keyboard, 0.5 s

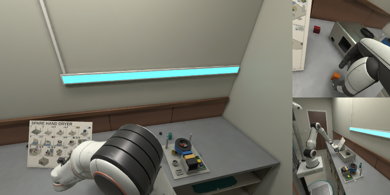R -257 716 429, -6 99 14, 59 -8 80, 22, tips 21 36 177, 22 97 178, 8 61 106, -14 57 94, -31 55 84. Base. Camera 776, 0 47 88, 100 0 0

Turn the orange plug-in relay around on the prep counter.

> d1 f14 e1
